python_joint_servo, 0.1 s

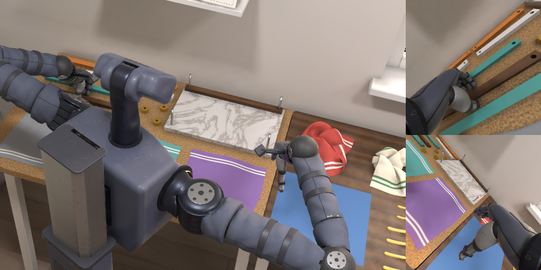R joints 95 83 -81 133 -86 63 -170, 405 -245 932, 0 0 -100, 74 67 0, 96, tips 15 -12 123, 21 106 124, 4 106 125, -13 107 122, -28 104 102. L joints 51 115 -77 129 49 -38 65, 348 502 800, 0 0 -100, -92 -39 0, 33, tips 15 -26 125, 21 -74 126, 4 -74 125, -13 -76 122, -27 -70 109. Torso joints 561. Base. Camera -675 -733 2144, 59 42 -69, 63 -77 8
right.servo_j([1.666, 1.446, -1.419, 2.319, -1.499, 1.106, -2.966])
right.gripper.move(0.096)
right.move_thumb(0.015, -0.012, 0.123)
right.move_index(0.021, 0.106, 0.124)
right.move_middle(0.004, 0.106, 0.125)
right.move_ring(-0.013, 0.107, 0.122)
right.move_little(-0.028, 0.104, 0.102)
left.servo_j([0.883, 2.006, -1.350, 2.249, 0.859, -0.666, 1.138])
left.gripper.move(0.033)
left.move_thumb(0.015, -0.026, 0.125)
left.move_index(0.021, -0.074, 0.126)
left.move_middle(0.004, -0.074, 0.125)
left.move_ring(-0.013, -0.076, 0.122)
left.move_little(-0.027, -0.070, 0.109)
torso.move(0.561)
base.move(0.000, 0.000, 0.000)

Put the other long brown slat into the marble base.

left.servo_j([0.882, 2.001, -1.349, 2.245, 0.859, -0.667, 1.138])
left.gripper.move(0.026)
left.move_thumb(0.015, -0.030, 0.124)
left.move_index(0.021, -0.072, 0.125)
left.move_middle(0.004, -0.073, 0.125)
left.move_ring(-0.013, -0.072, 0.121)
left.move_little(-0.027, -0.072, 0.109)
